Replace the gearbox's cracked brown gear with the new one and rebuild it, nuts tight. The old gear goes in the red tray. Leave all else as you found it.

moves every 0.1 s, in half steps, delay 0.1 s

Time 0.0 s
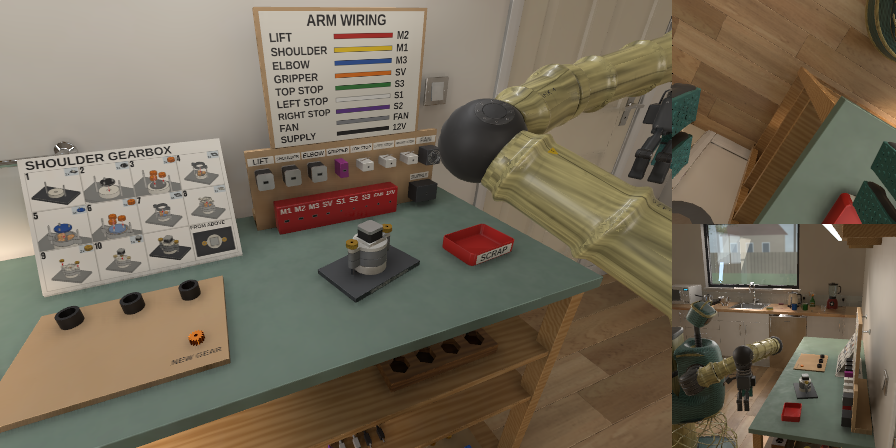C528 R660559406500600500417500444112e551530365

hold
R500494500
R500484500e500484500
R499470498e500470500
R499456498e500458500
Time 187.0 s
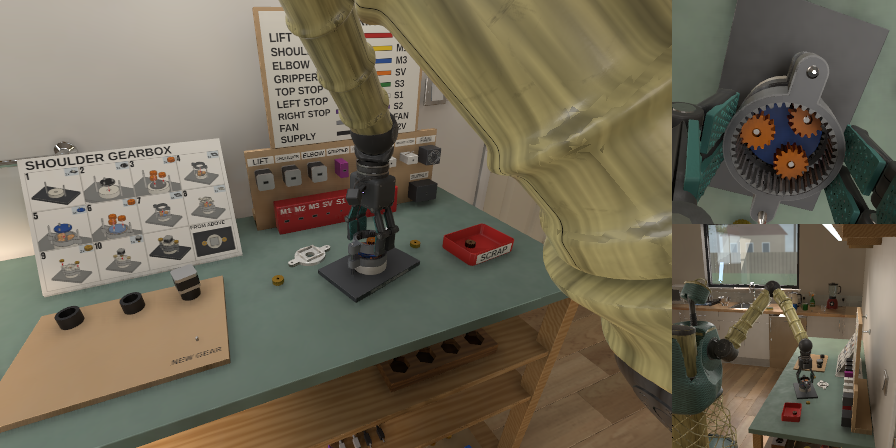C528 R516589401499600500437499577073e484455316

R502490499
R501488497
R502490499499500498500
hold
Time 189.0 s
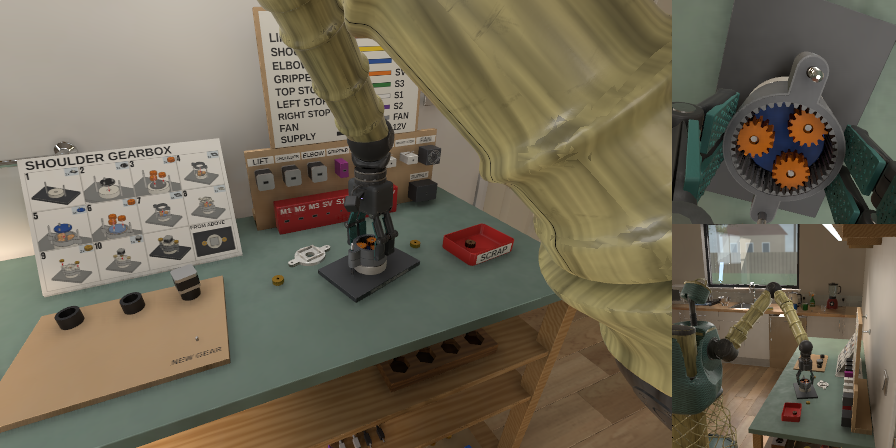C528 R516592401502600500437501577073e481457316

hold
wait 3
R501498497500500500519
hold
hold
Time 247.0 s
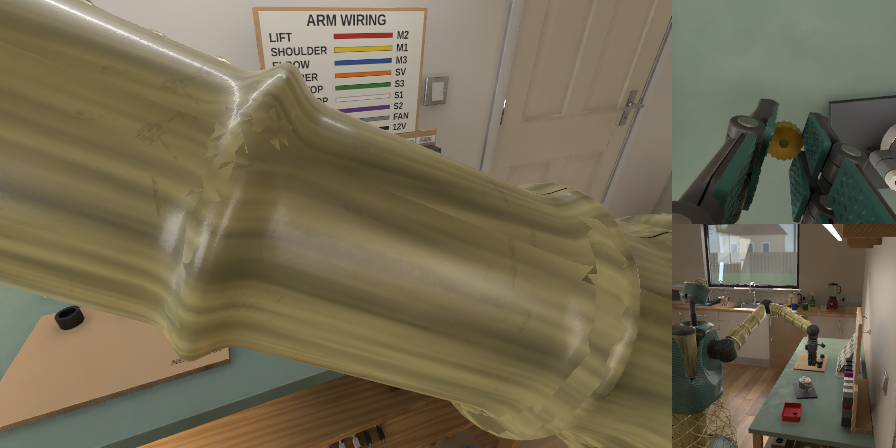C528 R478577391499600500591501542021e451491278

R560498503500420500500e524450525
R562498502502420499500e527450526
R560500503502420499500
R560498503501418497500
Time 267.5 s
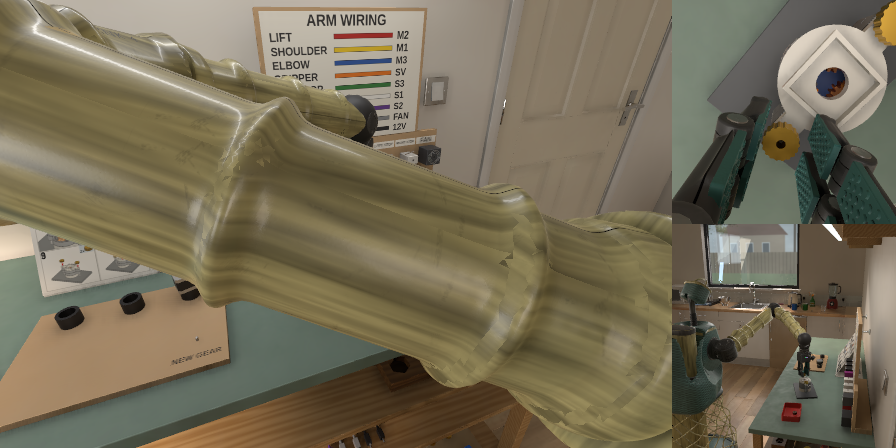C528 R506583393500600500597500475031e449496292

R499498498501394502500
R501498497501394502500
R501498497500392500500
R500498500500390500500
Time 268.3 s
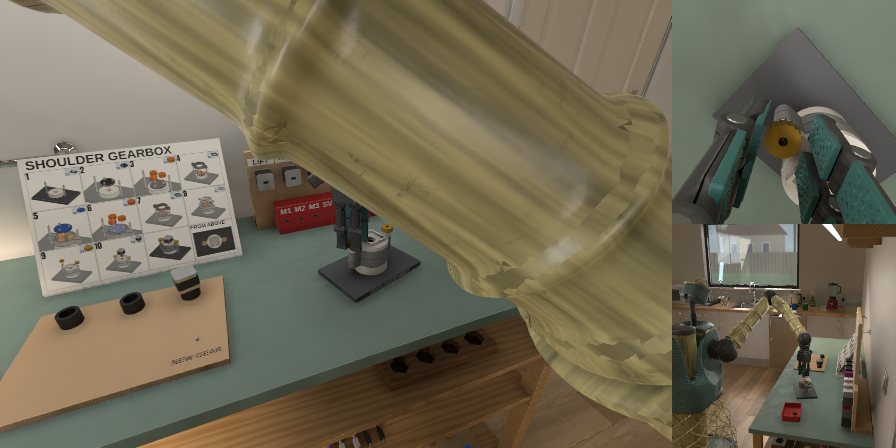C528 R506583393500600500519500598031e466469296

R498500501502452499483
R497500499500506500500
R500498500500554500500
R502498499500586500500
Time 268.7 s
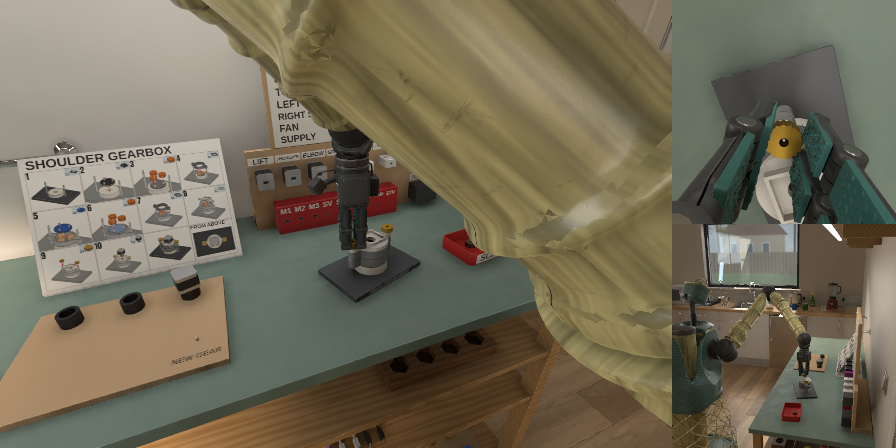C528 R506583393500600500500500600021e466469295

R502498499500604500500
R504498500499612498500
R504498500501612497504
R504498500501612497500
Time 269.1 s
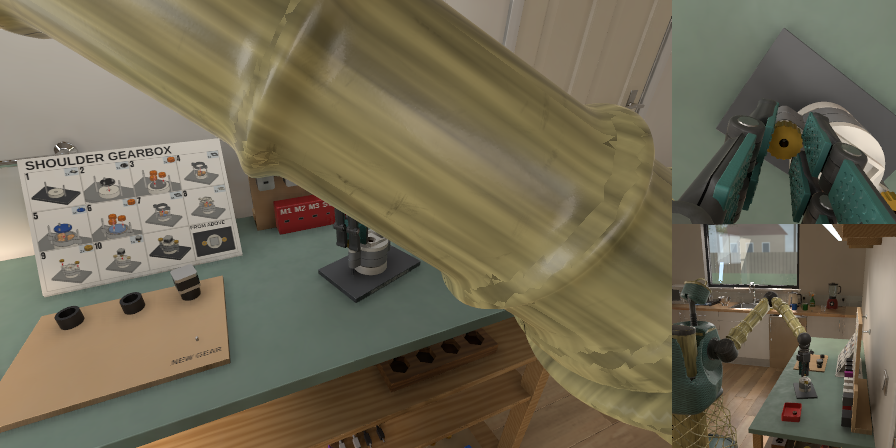C528 R506583393500600500569501572021e456482293

R504498500501612497500
R504498500501608497500
R504498500501608497500e469568495
R504498500501608497500
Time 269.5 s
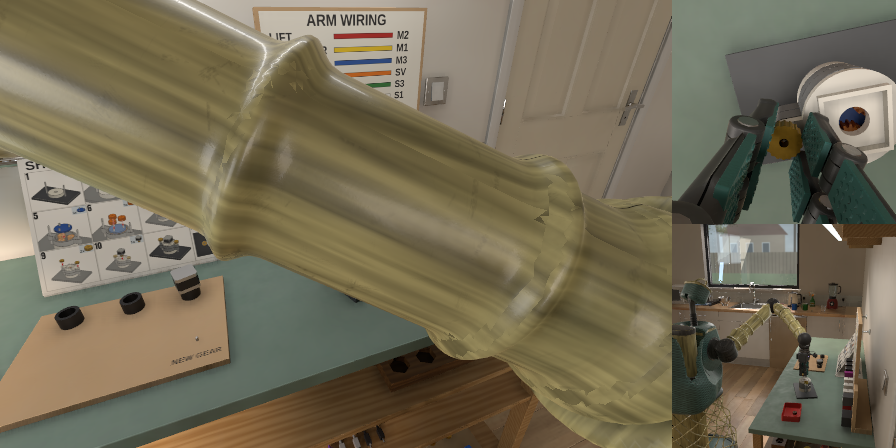C528 R506584393499600500600501499021e450496292

R504498500501606497500
R505498501501606497500
R505498501499608498500
R505498501501606497500e481560504
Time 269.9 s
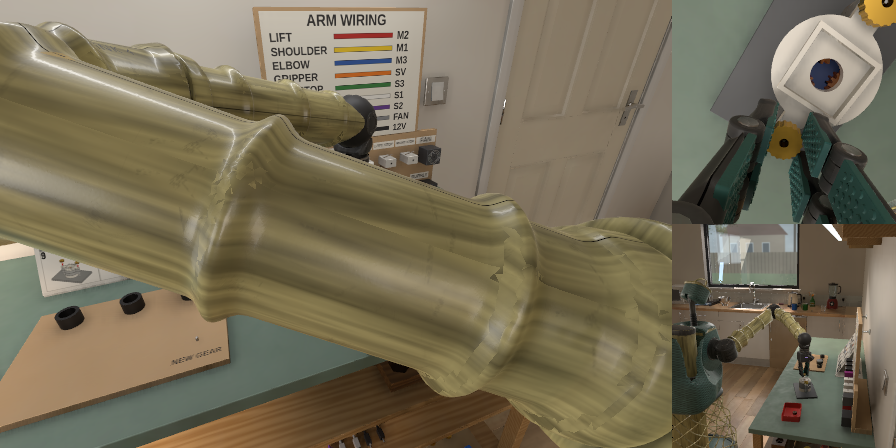C528 R506584393500600499569500428021e445507292

R504498500501606497500
R504498500501606497500
R505498501501606497500
R507498500501608497500
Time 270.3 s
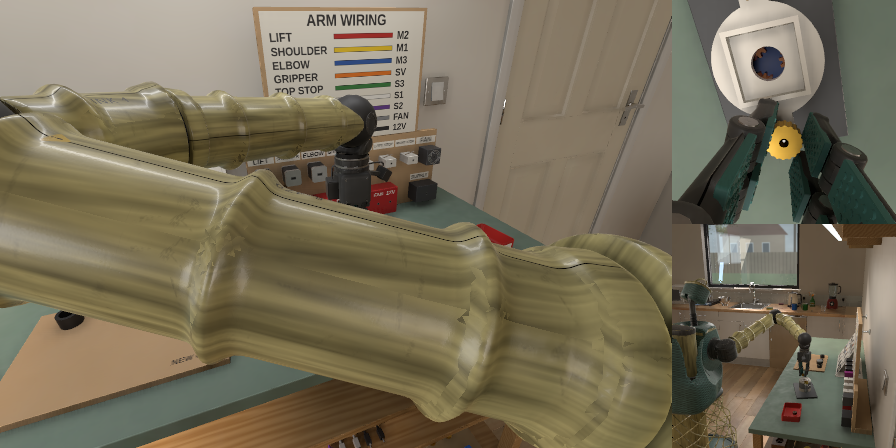C528 R506584393500600499508499400021e443515292

R507498500501608497500
R505498501502606499500e491546505
R505498501502606499500
R505498501499596498500
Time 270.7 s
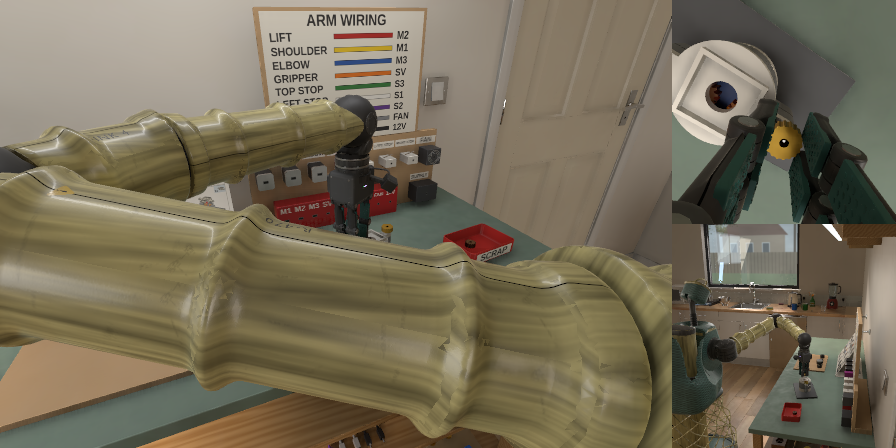C528 R506584392499600500435499424021e441523293

R505496501499578498500e494534506
R505496501501550497500
R505496501502522499500
hold
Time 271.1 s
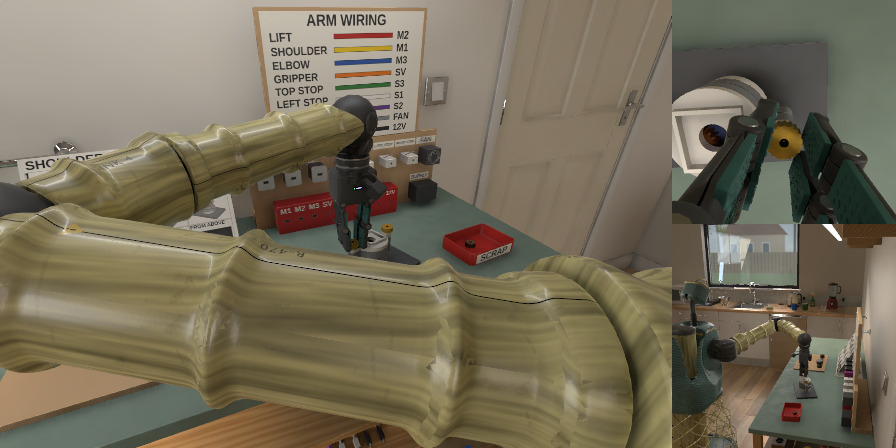C528 R506584392499600499404499470021e440530293

hold
R502498499500500500500
hold
hold
hold
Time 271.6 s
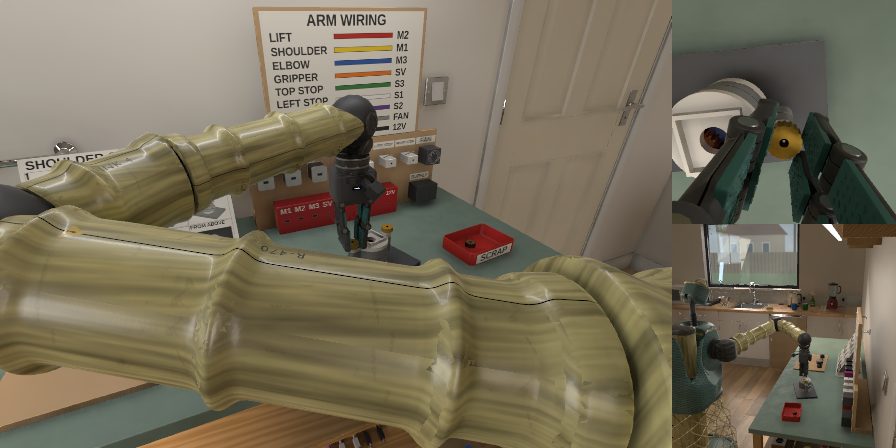C528 R506584392499600499404499472021e440530293

R502498499
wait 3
R504498500502478499510
R505498501502450499500
R505498501500422500500
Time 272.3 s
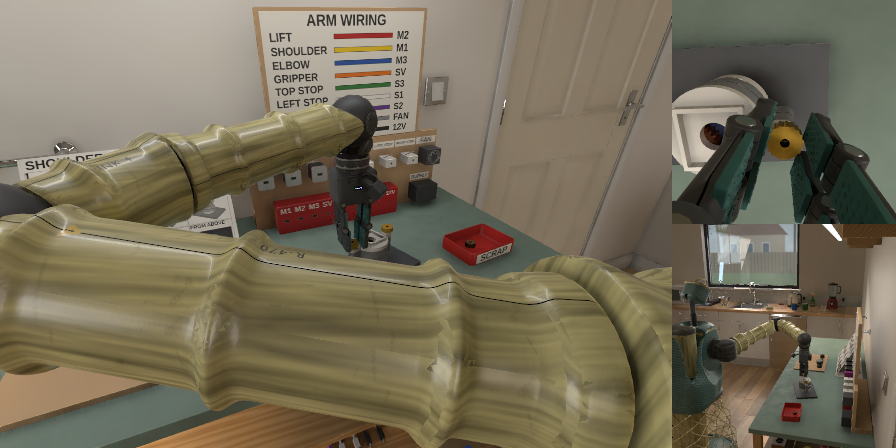C528 R506584393500600500410500456031e440528293

R502498499500404500500
R501498497500398500500e506466494
R501498497500396500500
R500498500500396500500
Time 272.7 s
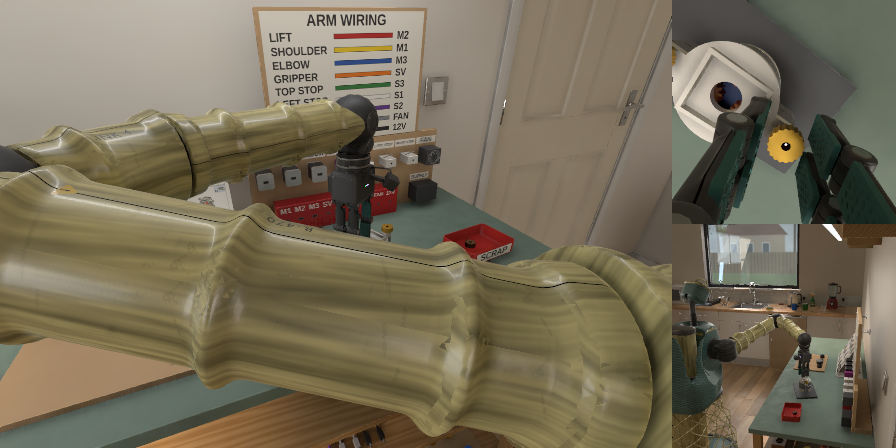C528 R506584393500600499465499406031e442520293

R500498500501396502500e507466496
R499498498501396502500
R499500498500394500500
R502498499500394500500
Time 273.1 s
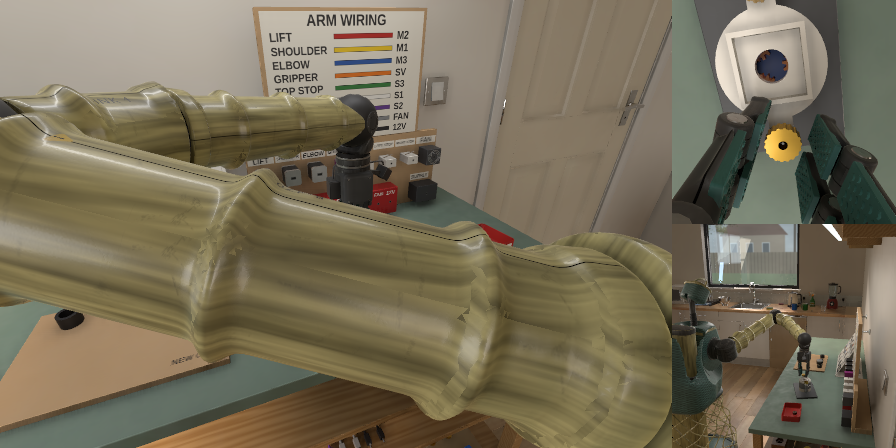C528 R506584393500600499542499409031e444511292

R502498499501396502500
R502498499503396501500
R499498498502396499500
R499498498500396500500
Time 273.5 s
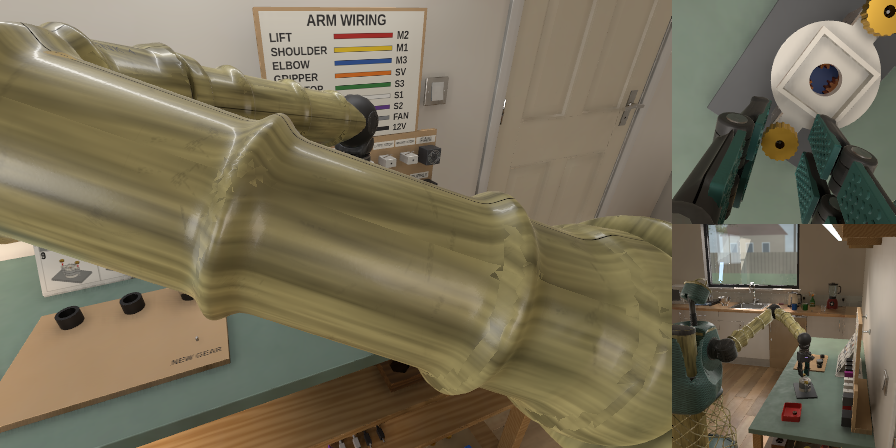C528 R506583393500600500594500466031e448500292

R500498500500396500500
R502498499500396500500e523450500
R499498498500394500500
R499498498501392502500
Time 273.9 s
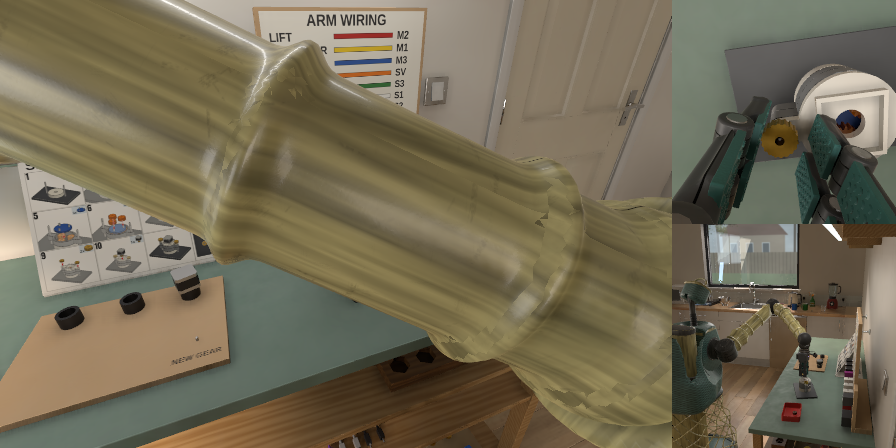C528 R506583393501600500594500534031e452492292

R500498500501390502500
R501500497500390500500
R499498498500390500500
R499498498500398500500e541442510
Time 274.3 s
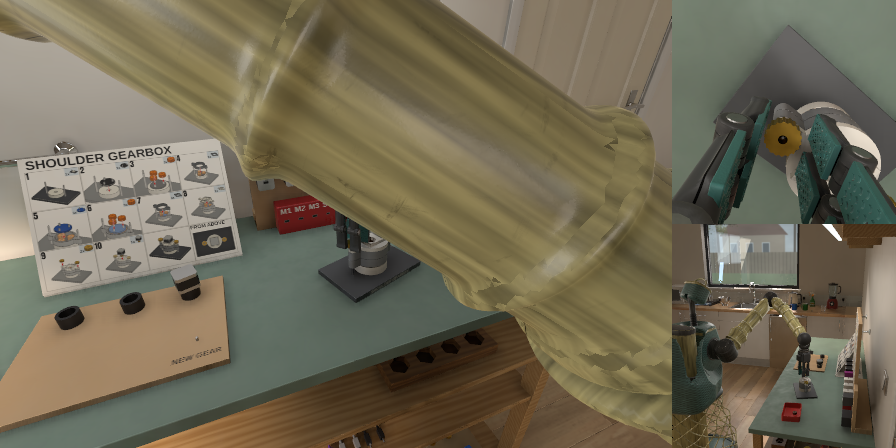C528 R506583393500600500528500596031e462474294

R500498500500418500500
R499498498500452500483
R499498498500504500500
R502500499500552500500
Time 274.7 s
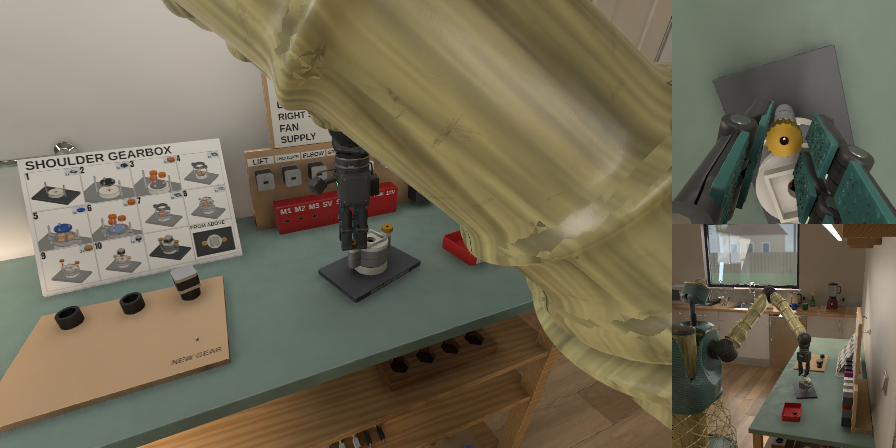C528 R506583393500600500491500600023e467467296

R502500499502586499500
R502500499502606499500
R503500501500612500500
R503500501499612498500
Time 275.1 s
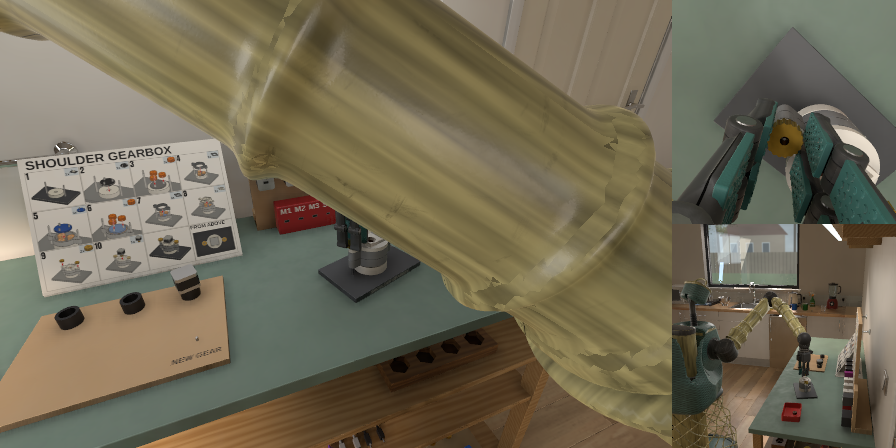C528 R506583392499600500562500579023e458481293

R503500501501612497500
R503500501501610497500
R504500502501608497500
R505500501501608497500
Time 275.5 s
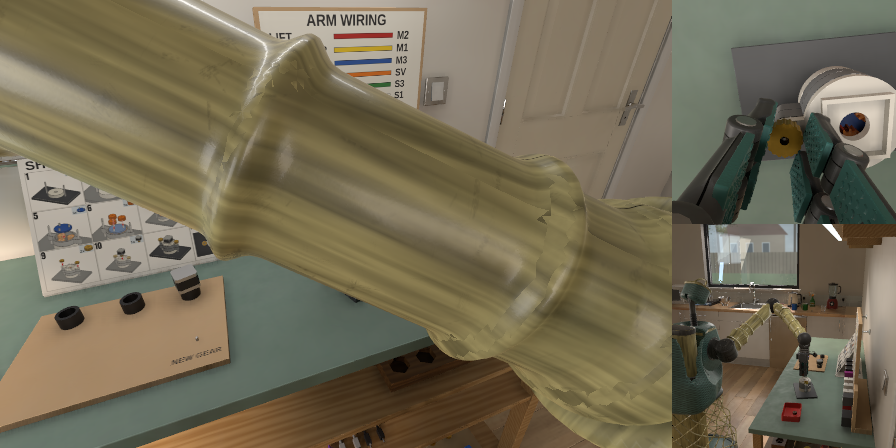C528 R506583392499600499600501509023e451494292

R505500501501606497500e472564496
R505500501501606497500
R505500501501606497500
R505500501500608496500
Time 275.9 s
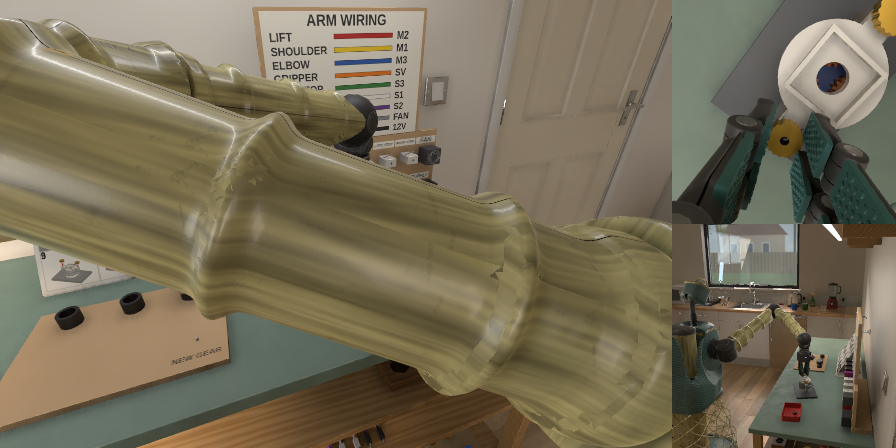C528 R506583392499600500576501436023e446505292

R507500500500608496500
R507500500500606496500e483558503
R507498500499606498500
R507498500499608498500
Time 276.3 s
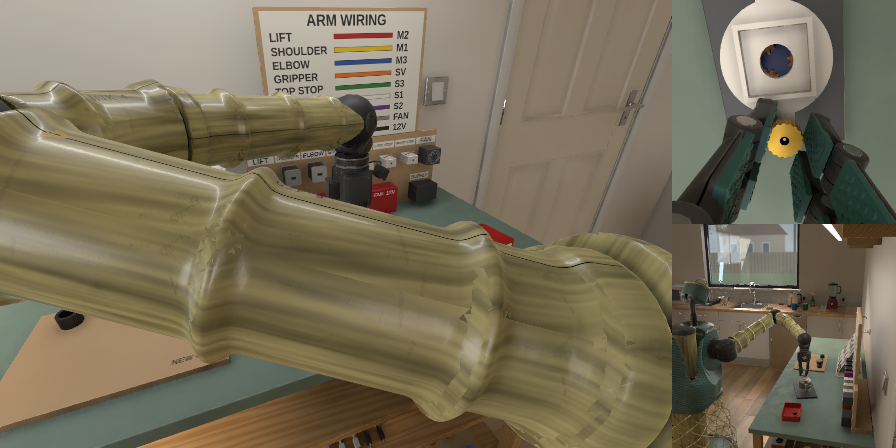C528 R505583393499600500508500400023e443515292

R507498500499608498500
R507498500500606496500e491552508
R507498500501606497500
R507500500501606497500
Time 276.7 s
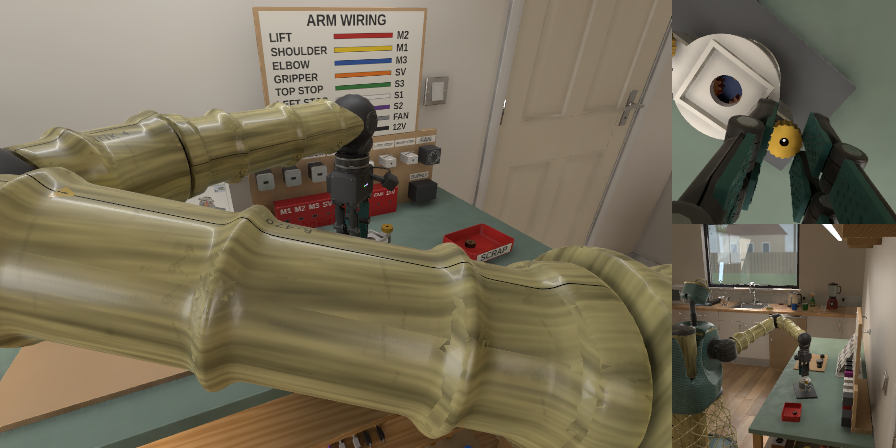C528 R506583392499600500435499424021e441525293

R505500501500596500504
R505498501500578500500
R505498501501550497500e497524502
R505498501501522497500
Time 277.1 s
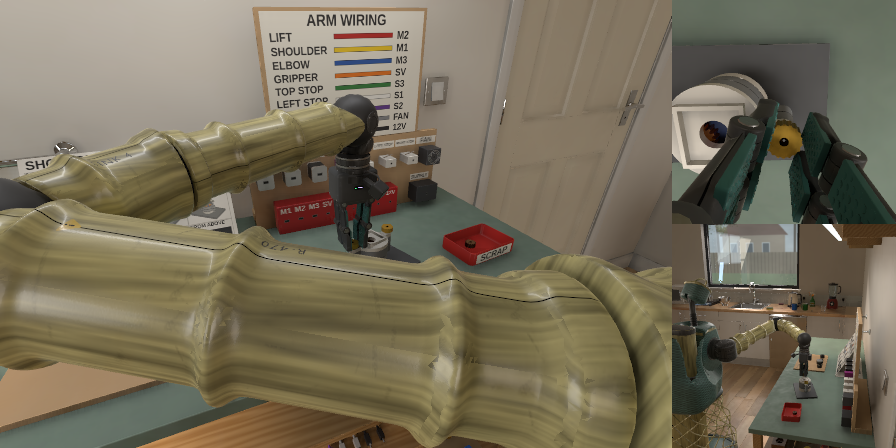C528 R506583392499600500405499468021e440528293

hold
hold
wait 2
R502498499500500500500
hold
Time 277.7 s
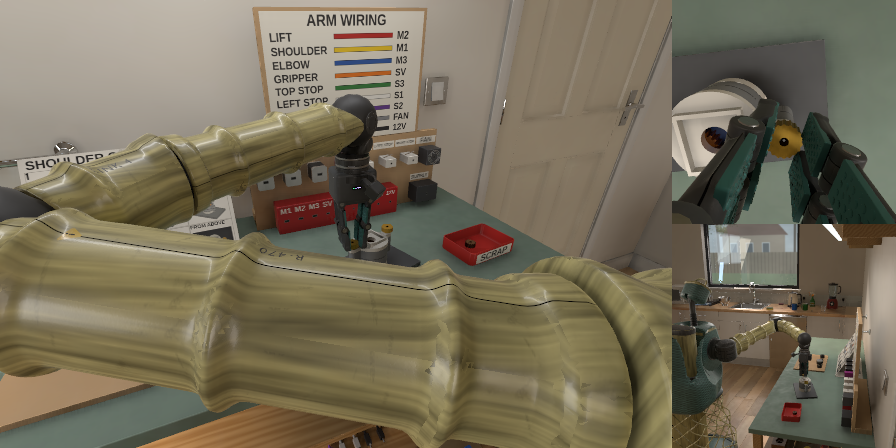C528 R506583392499600500404499473021e440530293

hold
hold
R502498499
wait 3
R504498500502476499510
R505498501502448499500
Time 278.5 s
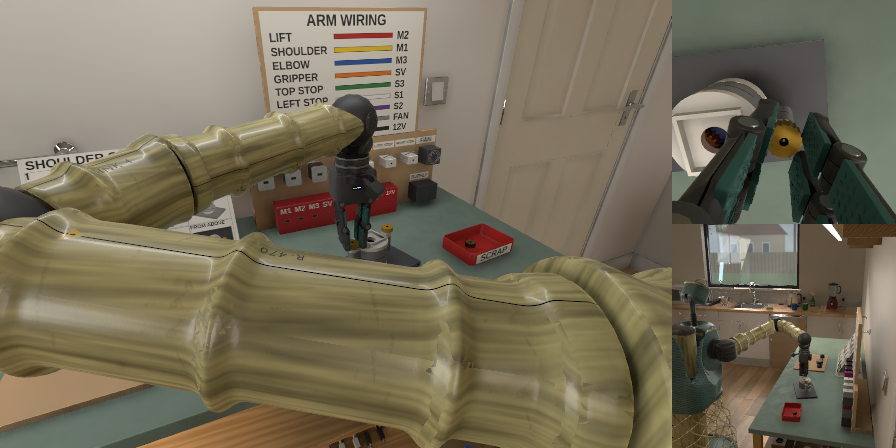C528 R506583392499600500404499473021e440530293

R505500501500424500500
R503500501500408500500
R501498497500400500500e506472499
R501498497500398500500
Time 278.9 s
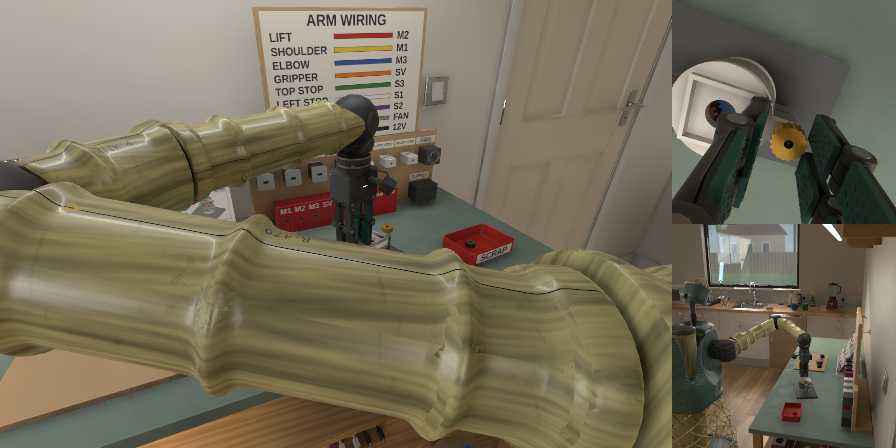C528 R506584393500600500431499428031e441524293

R499498498500398500500
R500498500500398500500
R500498500500398500500
R501500497500398500500
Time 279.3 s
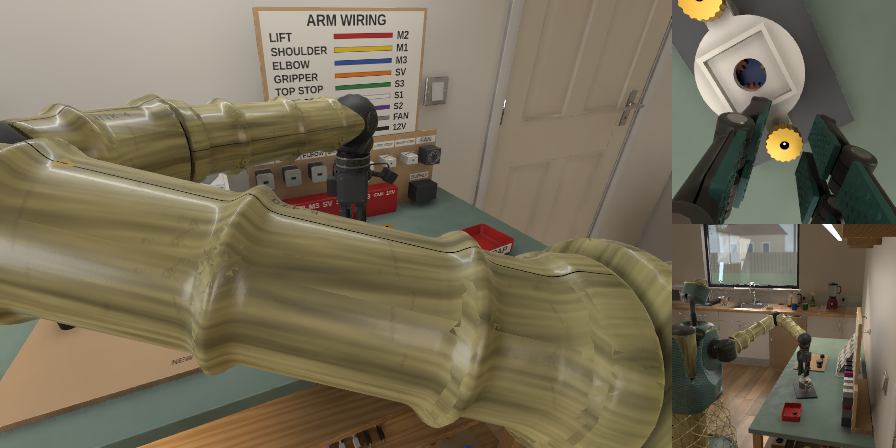C528 R506583393500600499510499401031e443514292

R501500497501396502500e511460495
R500498500501394502500
R500498500500392500500
R501498497500392500500
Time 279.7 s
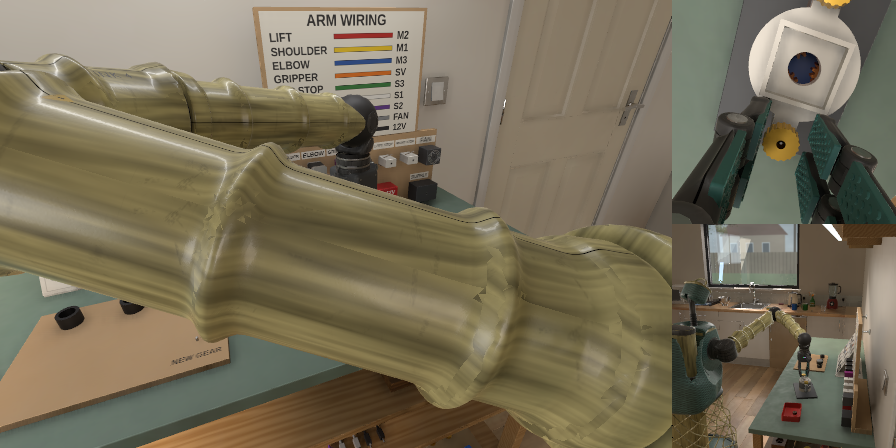C528 R506583393500600499578500438031e446504292

R501498497501394502500
R500498500501394502500
R500498500502392499500
R499498498502392499500e525450499
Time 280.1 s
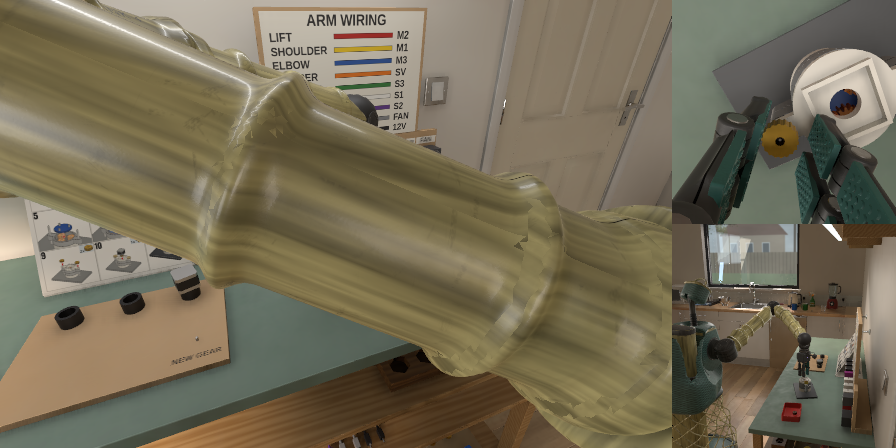C528 R506583393500600500599500514031e451492292

R499498498500394500500
R500498500500394500500
R502500499500406500500
R501498497500424500500
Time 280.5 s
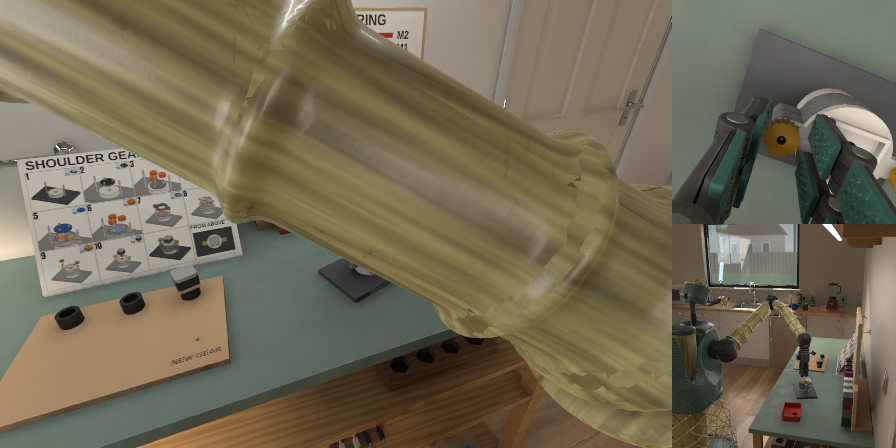C528 R506583393500600500566500575031e456483293

R499498498500452500500
hold
hold
R500498500500508500479
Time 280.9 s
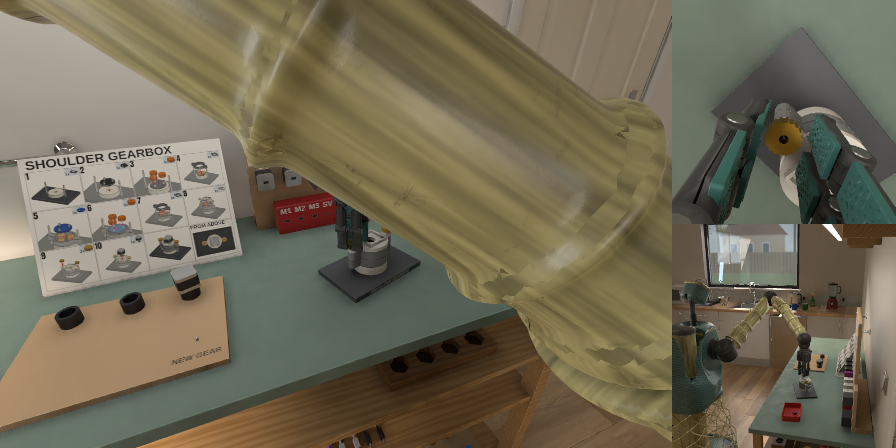C528 R506583393500600500534500594031e461476294

R502498499500544500500
R502500499500584500500
R504500500500604500500
R504500500502608499500
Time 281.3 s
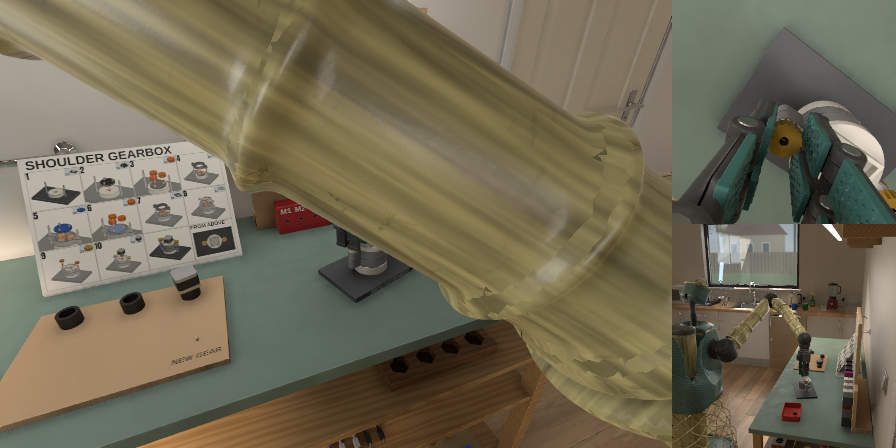C528 R506583393500600500569500573021e456484293

R504500500501608497500
R504500500501604497500e467568496
R504500500501580497500
R504500500501552497500
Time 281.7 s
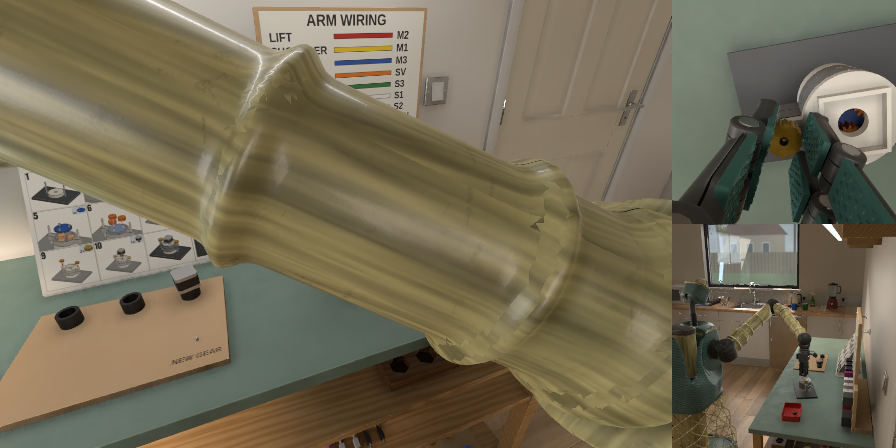C528 R506583393500600500600500505020e449496292

R504500500501540497500
R504500500501538497500
R504500500499538498500
R504500500499536498500
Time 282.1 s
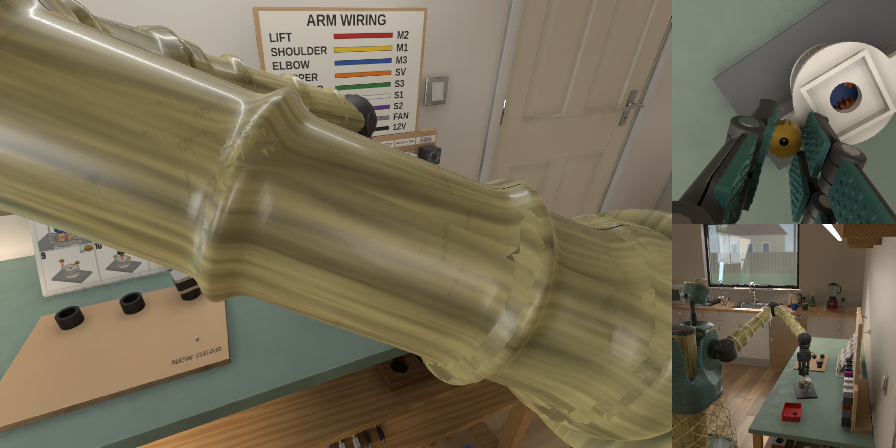C528 R506583393500600500597500476020e448500292

R504500500502526499500
R504500500502516499500
R504500500499512498500
R504500500499512498500
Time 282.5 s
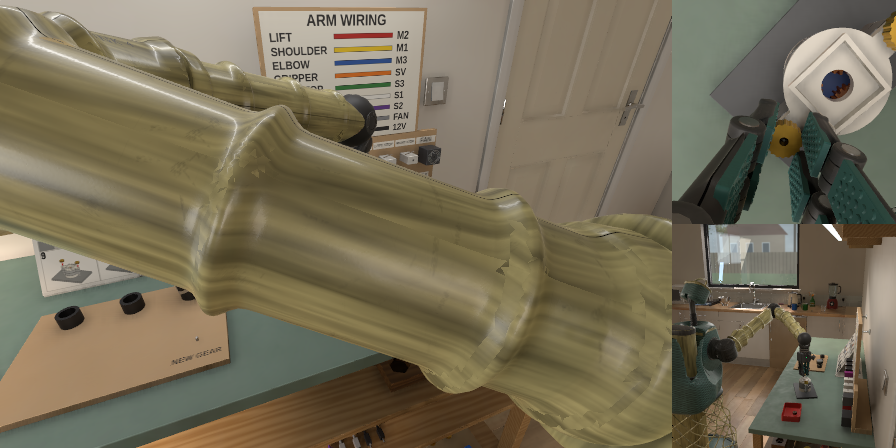C528 R506583393500600500592500461020e447502291

R504500500502512499500
R504500500502514499500
R504500500499520498500
R504500500499528498500
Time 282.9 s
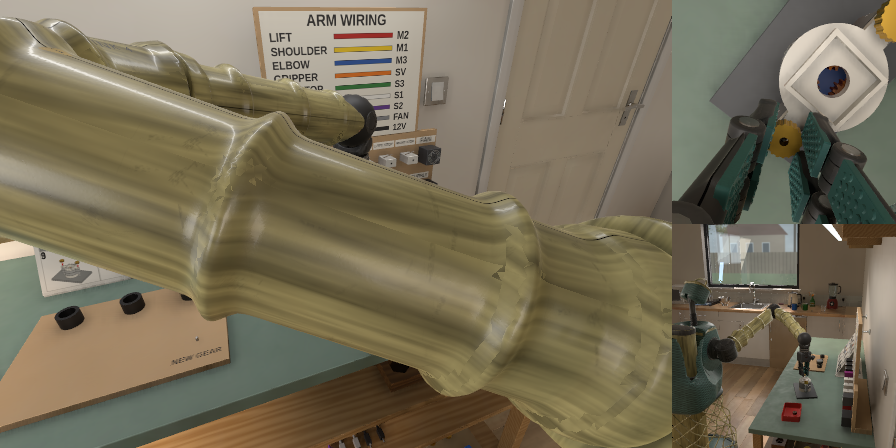C528 R506583393500600500589500454020e447503291

R504498500500532500500
R504498500502530499500e492524498
R504498500501524497500
R504498500501516497500
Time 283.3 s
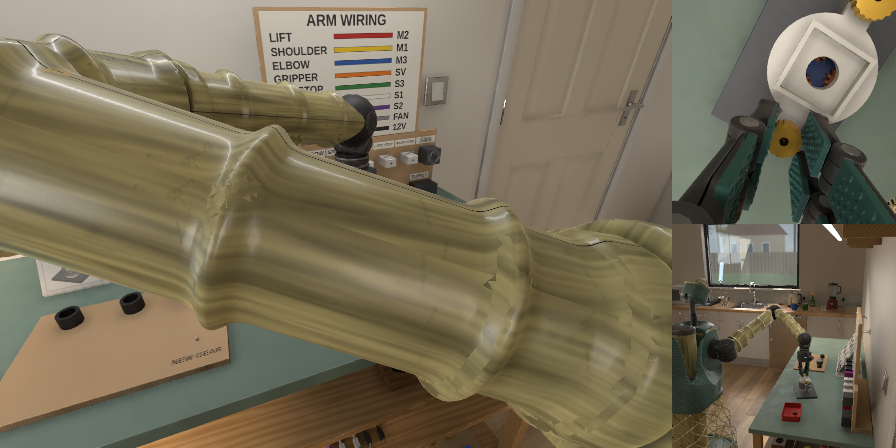C528 R506583393500600500576500435020e445507291

R505498501500512500500
R505498501500512500500
R504498500500512500500
R504498500501512497500
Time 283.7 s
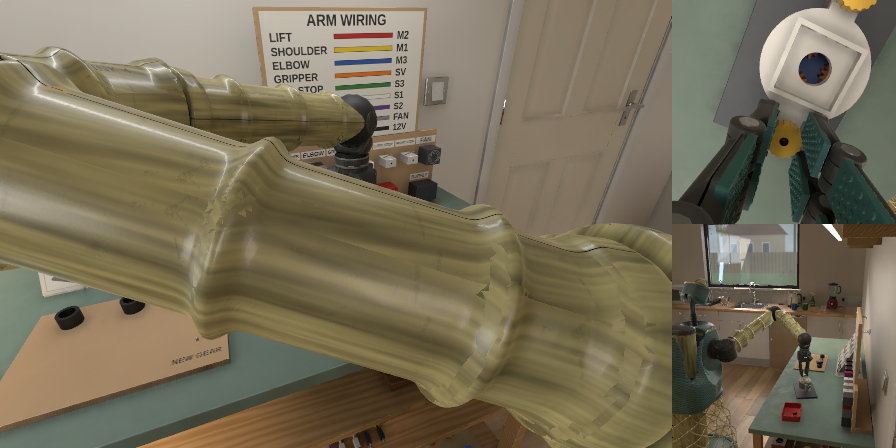C528 R506583393500600500570500429020e445507292

R504498500501520497500
R504498500500528500500
R505498501500532500500
R507498500499532498500
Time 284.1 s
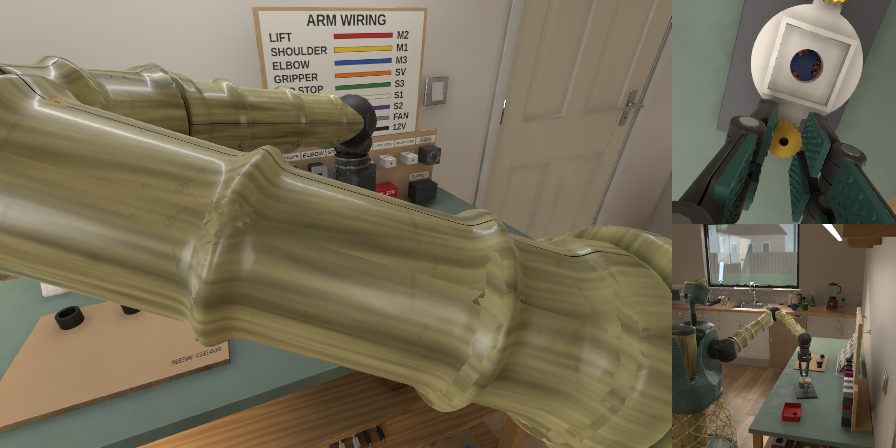C528 R506583393500600500561500421020e445509292

R504498500501532497500
R504498500501532497500
R504498500500532500500
R507498500500530500500
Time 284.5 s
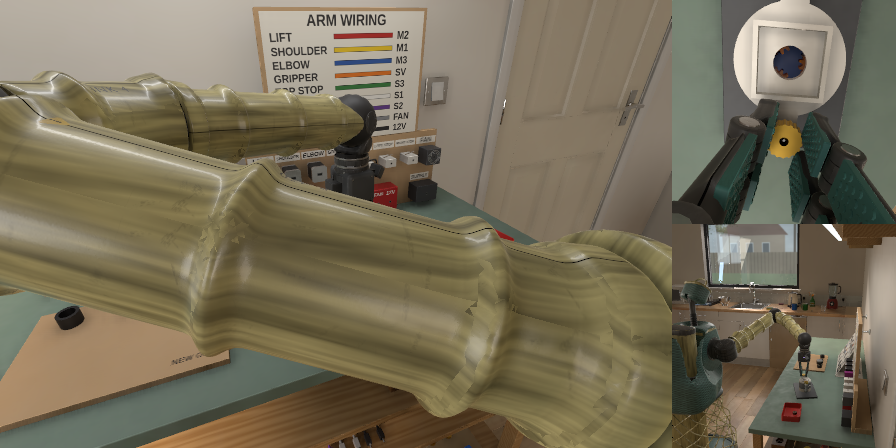C528 R506583393500600500539500408020e444512292

R507498500501524497500
R504498500501516497500
R504498500500514500500
R504498500500512500500
